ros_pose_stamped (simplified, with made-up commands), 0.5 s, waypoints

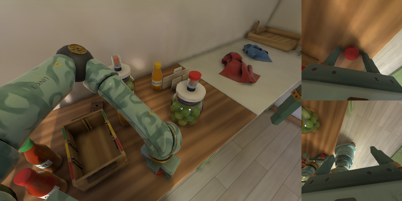R 425 -234 278, 0 0 -100, 0 -100 0, 110. L 321 54 15, 0 0 -100, -29 -96 0, 70. Base. Head 20 46. Camera 168 28 511, 65 24 -72, 34 -94 0
right_pose: {position: {x: 0.4248, y: -0.2338, z: 0.2780}, orientation: {x: -1.000, y: 0.000, z: 0.001, w: 0.000}}
right_gripper: {position: 0.1100}
left_pose: {position: {x: 0.3211, y: 0.0540, z: 0.0149}, orientation: {x: 0.989, y: -0.149, z: 0.000, w: 0.002}}
left_gripper: {position: 0.0704}
base: {forward: 0.0000, left: 0.0000, turn_left: 0.000}
head: {pan: 0.350, tilt: 0.799}

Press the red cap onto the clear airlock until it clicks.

right_pose: {position: {x: 0.4249, y: -0.2336, z: 0.2779}, orientation: {x: -1.000, y: 0.000, z: 0.000, w: 0.000}}
left_pose: {position: {x: 0.3205, y: 0.0539, z: 0.0149}, orientation: {x: 0.989, y: -0.149, z: -0.001, w: 0.002}}
left_gripper: {position: 0.0318}
base: {forward: 0.0000, left: -0.0001, turn_left: 0.000}
